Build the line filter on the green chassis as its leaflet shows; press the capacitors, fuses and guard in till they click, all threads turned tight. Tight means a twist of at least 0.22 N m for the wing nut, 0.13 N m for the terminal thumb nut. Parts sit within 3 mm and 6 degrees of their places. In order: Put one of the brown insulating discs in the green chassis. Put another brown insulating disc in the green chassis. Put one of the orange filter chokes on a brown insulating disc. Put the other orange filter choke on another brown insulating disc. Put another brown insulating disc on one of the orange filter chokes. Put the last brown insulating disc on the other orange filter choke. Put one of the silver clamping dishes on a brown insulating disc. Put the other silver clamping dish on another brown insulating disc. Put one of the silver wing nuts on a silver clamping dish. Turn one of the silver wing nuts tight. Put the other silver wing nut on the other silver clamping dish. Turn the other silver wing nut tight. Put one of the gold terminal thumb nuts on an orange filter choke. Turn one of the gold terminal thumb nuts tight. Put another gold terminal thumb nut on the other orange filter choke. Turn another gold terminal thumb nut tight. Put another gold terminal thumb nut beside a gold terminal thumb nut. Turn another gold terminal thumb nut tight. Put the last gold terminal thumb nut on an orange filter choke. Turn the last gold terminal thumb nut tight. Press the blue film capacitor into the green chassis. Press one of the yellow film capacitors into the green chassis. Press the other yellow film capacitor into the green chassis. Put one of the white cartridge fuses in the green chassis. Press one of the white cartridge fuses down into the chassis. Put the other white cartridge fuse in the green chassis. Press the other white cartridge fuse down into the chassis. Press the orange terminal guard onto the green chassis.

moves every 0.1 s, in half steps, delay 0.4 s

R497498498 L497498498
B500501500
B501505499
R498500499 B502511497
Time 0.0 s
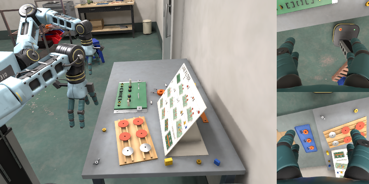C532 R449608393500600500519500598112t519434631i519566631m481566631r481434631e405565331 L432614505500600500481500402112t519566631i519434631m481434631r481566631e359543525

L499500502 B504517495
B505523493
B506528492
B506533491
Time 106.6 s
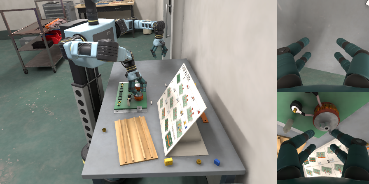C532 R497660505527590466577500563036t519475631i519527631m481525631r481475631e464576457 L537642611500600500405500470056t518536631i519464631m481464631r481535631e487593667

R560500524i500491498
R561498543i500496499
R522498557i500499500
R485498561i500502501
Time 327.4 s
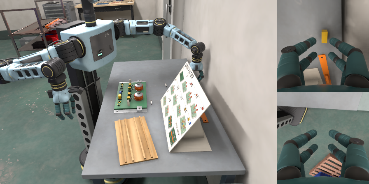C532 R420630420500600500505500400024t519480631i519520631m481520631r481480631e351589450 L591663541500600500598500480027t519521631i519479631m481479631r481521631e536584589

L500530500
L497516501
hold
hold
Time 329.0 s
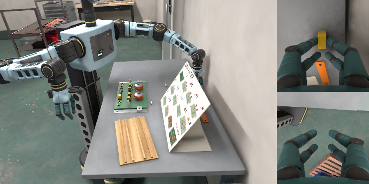C532 R420630420500600500505500400024t519480631i519520631m481520631r481480631e350589450 L591673539500600500598500479013t519513631i519484632m481488631r481512631e535591583

hold
hold
hold
hold
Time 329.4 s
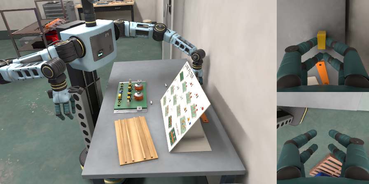C532 R420630420500600500505500400024t519480631i519520631m481520631r481480631e350589450 L591673539500600500598500479010t519511631i519485631m481495628r481506628e535591583

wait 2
L490472501500506500500
L478446498500516500500
Re501502498 L434428489500550500500e505432559
L388430481500584500500
L349446472500614500500
L331462468501628503500
L325474467501632503500
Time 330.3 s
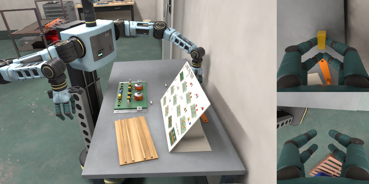C532 R420630420500600500505500400024t519480631i519520631m481520631r481480631e350589450 L588667538500600500595500469010t519511631i519485631m481495628r481506628e535585588

L325478467501634505500
L325478467500634504500e497480501
L325478467501636503500e499476486
L323478466501636503500
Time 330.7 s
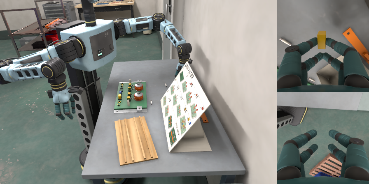C532 R420630420500600500505500400024t519480631i519520631m481520631r481480631e351589450 L562659533502600500553499415010t519511631i519485631m481495628r481506628e534576599

L323480466502636504500
L325480467502636504500
L325480467501634503500e500484414
L326480468500634504500e492484395
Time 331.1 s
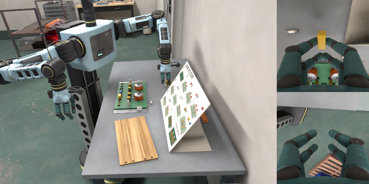C532 R420630420500600500505500400024t519480631i519520631m481520631r481480631e351589450 L532655527502600500477500403010t519511631i519485631m481495628r481506628e534572598

L331480468500630504500
L356484476501610503500
L390486482501584503500
L435492492501550503500
